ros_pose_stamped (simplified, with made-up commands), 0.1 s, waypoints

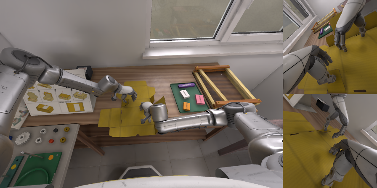R 496 -60 17, 1 0 -100, 94 34 1, 90, tips 10 -3 134, 25 102 136, 6 104 134, -11 105 131. L 607 43 42, 0 0 -100, -34 94 0, 42, tips 14 -21 135, 25 -79 135, 6 -79 135, -11 -80 131. Base. Camera 128 -6 702, 63 -5 -78, -8 -100 0
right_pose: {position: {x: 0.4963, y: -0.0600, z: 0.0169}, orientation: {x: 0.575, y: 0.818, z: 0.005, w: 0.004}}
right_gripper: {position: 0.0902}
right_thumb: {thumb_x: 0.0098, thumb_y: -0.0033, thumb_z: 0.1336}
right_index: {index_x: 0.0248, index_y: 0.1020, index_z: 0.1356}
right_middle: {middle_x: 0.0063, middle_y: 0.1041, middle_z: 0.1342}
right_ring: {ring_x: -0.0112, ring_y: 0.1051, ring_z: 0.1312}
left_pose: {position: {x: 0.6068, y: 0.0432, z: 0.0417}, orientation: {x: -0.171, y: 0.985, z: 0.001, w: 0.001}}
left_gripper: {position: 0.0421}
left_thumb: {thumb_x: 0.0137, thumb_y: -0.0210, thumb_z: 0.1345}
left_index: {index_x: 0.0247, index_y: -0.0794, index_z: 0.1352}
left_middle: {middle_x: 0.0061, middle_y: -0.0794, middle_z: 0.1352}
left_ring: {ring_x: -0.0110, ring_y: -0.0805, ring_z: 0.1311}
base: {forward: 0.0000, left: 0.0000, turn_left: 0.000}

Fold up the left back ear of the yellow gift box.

right_pose: {position: {x: 0.4946, y: -0.0619, z: 0.0026}, orientation: {x: 0.575, y: 0.818, z: 0.010, w: 0.007}}
right_gripper: {position: 0.0757}
right_thumb: {thumb_x: 0.0098, thumb_y: 0.0012, thumb_z: 0.1346}
right_middle: {middle_x: 0.0063, middle_y: 0.1024, middle_z: 0.1351}
right_ring: {ring_x: -0.0111, ring_y: 0.1053, ring_z: 0.1311}
left_pose: {position: {x: 0.6068, y: 0.0432, z: 0.0415}, orientation: {x: -0.171, y: 0.985, z: 0.001, w: 0.000}}
left_gripper: {position: 0.0396}
left_thumb: {thumb_x: 0.0141, thumb_y: -0.0241, thumb_z: 0.1340}
left_index: {index_x: 0.0247, index_y: -0.0797, index_z: 0.1355}
left_middle: {middle_x: 0.0061, middle_y: -0.0795, middle_z: 0.1355}
left_ring: {ring_x: -0.0110, ring_y: -0.0803, ring_z: 0.1311}
base: {forward: -0.0001, left: 0.0001, turn_left: 0.000}
